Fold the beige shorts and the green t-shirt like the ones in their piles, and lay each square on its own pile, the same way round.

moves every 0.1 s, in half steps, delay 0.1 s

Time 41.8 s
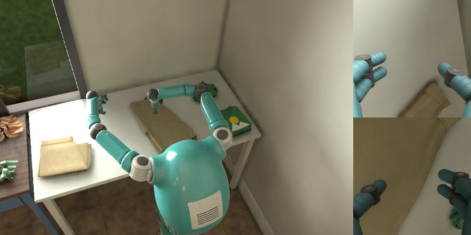C549 R488880599511590541522457588070t500455645i512543647m488543647e556813570 L398878599512587549521450584070t500544645i512457646m488457647e413824499

hold
R500498498500504502500t500505500i500495500m500495500 L505500497t500495500i500505500m500505500
R501494496498508502500 L509500493498498500500
R503492496498508502500t500505500i500495500 L509498491t500495500i500505500m500505500
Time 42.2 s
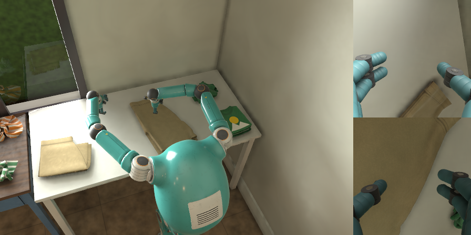C549 R488880599511591541524458587066t500458645i512541647m488541647e556813570 L399878598512587548520450584066t500542645i512459646m488459647e413824499

R503494496497508504500t500505500i500495500m500495500 L509498491498498500500t500495500i500505500m500505500
R503494496497510504500t500505500i500495500m500495500 L509500491496496499500t500499500i500501500m500501500
R501494496497510504500t500507499i500495499m500494499 L511500492t500493499i500506499m500506499
R501492496497512504500t500502500i500498500m500498500 L514500490496498499500t500498500i500503500m500503500
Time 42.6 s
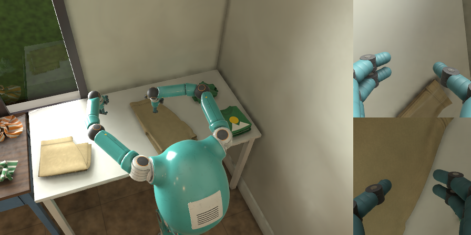C549 R489879598512592538531460586055t500464645i512535647m488536647e556812570 L401878597511588547518452586057t500538645i512463646m488463647e411822497

R503492496497512504500m500499500 L514500488496496501500t500494500i500505500m500505500
R503492494497512504500 L514498488496496501500t500501501i500500501m500500501
R505492495495514503500 L516498488496496499500m500499500
R505490495495516503500 L516498486496496499500m500499500
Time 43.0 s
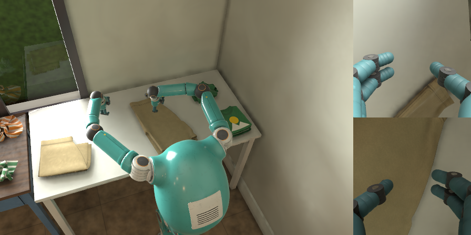C549 R490877597513593534541464584052t500465645i512534647m488534647e556811570 L404878594509589544516455588050t500534645i512467647m488467647e410820494

R503490494495516505500 L516500486496496499500t500501500
R505490493495518505500 L520500487496496499500
R507492493495520505500 L523500485494496499500
R507490495495520505500 L523498483494494501500
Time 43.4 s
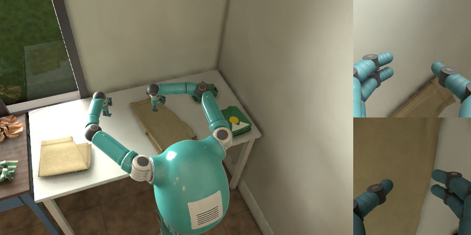C549 R491875596513595530552468579052t500465645i512534647m488534647e557811570 L408878591508590542513457589052t500535646i512466647m488466647e409818493

R505490493495522507500 L523498483494494501500
R505490493495524507500 L527498484494494499500
R508492491493524507500 L529498482492494499500
R509492493493526507500 L529498480492494499500
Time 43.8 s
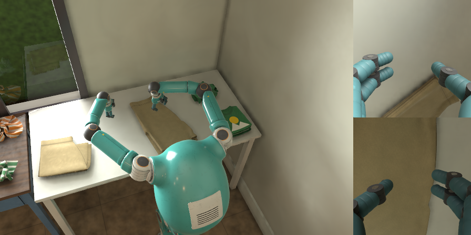C549 R492873594513597523568475569052t500465645i512534647m488534647e559810570 L414878587506593537508462592052t500535646i512466647m488466647e408815491

R509492491493528507500 L529498480492492501500
R509492491492528509500 L529498480492492501500
R511492492492528509500 L531498481492492499500
R511494494492530509500 L531500481492492499500
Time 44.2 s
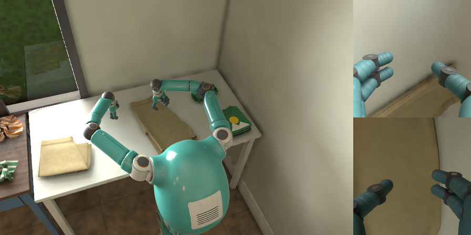C549 R494871592511598516581482557052t500465645i512534647m488534647e561810571 L420877583504594533504467594052t500535646i512466647m488466647e408813490

R511496494492532509500 L533500481492492501500
R511496492492532509500 L535498481490492500500
R513496492490532511500 L538498480490492498500
R513496494490534511500 L535500481490490498500e509486508
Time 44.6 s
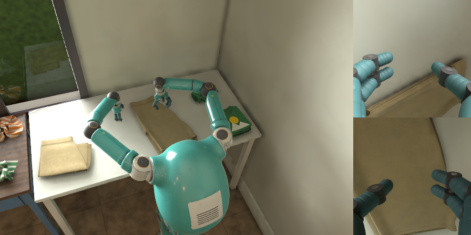C549 R497870590506600507594492534052t500465645i512534647m488534647e567811572 L428877578503597526497474597052t500535646i512466647m488466647e409810491

R513498494492534511500 L535500481490490500500e512484512
R513500494492534509500 L537498484490492500500e513484510
R513500494493534505500 L535498483492492499500e510492512
R507500497497522504500 L520500489494494499500
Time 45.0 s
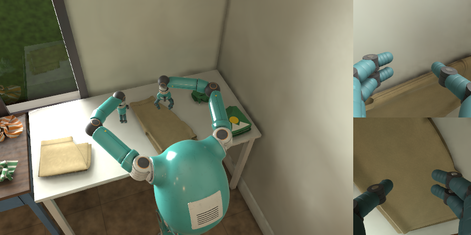C549 R499870589501600501599499512052t500465645i512534647m488534647e572811573 L435877575501598520491480598052t500535646i512466647m488466647e411807493

R502502498 L505502497
L500502500
R500498500
hold
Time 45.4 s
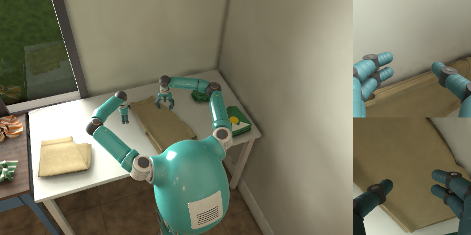C549 R500870588500600500600500505052t500465645i512534647m488534647e573811573 L437877574501598518489482598052t500535646i512466647m488466647e412807494

hold
R506502499500514500500 L513500494496496499500
R511504496500530500500 L528500488492492501500
R515506494500536500500 L537498486492492501500
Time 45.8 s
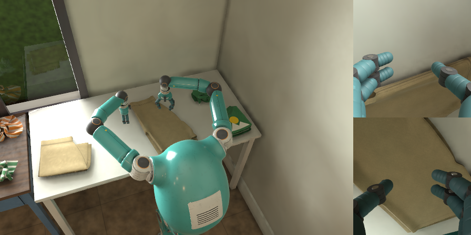C549 R501870588500600500600500495052t500465645i512534647m488534647e575811573 L439877572501599515486485598052t500535646i512466647m488466647e413806495

R517508495500536500500 L537498486492492501500
R515510496500536500500 L532500487490490498500
R515510496500534500500 L532500487490492498500
R517512497500534500500 L530500489492492501500
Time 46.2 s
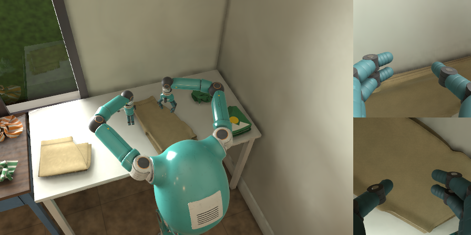C549 R504872587500600500596500472052t500465645i512534647m488534647e577811574 L446877570500600510480491598052t500535646i512466647m488466647e415805497

R517512497500532500500 L532500489492492501500
R515514496500530500500 L530500491492492499500
R514514498500530500500e512498500 L528500492492492499500
R514514498500528500500e512498500 L526500492492492499500
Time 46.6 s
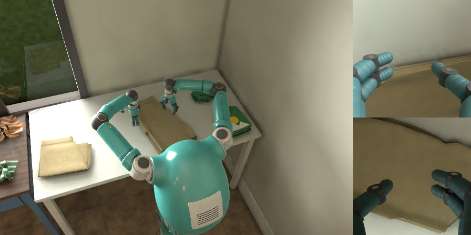C549 R508875586500600500585500447052t500465645i512534647m488534647e582812574 L453877567500600503474497597052t500535646i512466647m488466647e419805501

R514514498500528500500e512500500 L526500492494494501500
R514514498498526500500 L523502494496494499500
R512514498498524500500 L523504494498494500500
R512514500500522500500 L519510495500492500500
